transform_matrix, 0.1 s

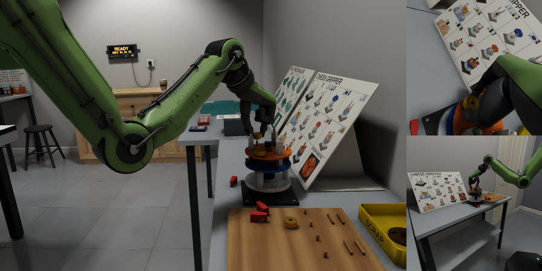R 573 -184 149, 0 -4 -100, 100 -5 0, 10, tips 15 29 124, 16 63 125, 7 45 63, -10 43 56. Base. Camera 52 -676 352, 56 78 -27, 80 -59 -5
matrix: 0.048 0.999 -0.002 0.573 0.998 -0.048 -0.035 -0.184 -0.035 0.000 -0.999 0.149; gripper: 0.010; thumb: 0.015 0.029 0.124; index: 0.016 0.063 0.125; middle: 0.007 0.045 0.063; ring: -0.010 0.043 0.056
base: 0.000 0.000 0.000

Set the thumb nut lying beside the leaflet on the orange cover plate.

matrix: 0.039 0.999 -0.006 0.573 0.998 -0.039 -0.043 -0.185 -0.043 -0.005 -0.999 0.147; gripper: 0.000; thumb: 0.016 0.038 0.121; index: 0.017 0.052 0.122
